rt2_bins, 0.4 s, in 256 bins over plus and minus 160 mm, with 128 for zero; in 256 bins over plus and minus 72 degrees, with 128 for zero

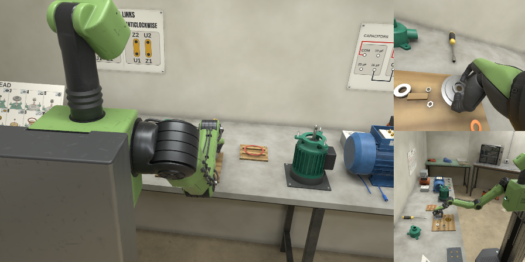R 705 -211 7, 10 22 -97, 89 -45 -1, 19, tips 17 23 107, 17 69 108, 6 45 63, -10 43 56. Base. Camera -546 -270 767, 89 8 -46, 10 -100 2

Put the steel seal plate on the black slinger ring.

0 128 124 155 128 127 127 246 128 128 128 128 128 128 128 128 128 128 128 128 128 128 128
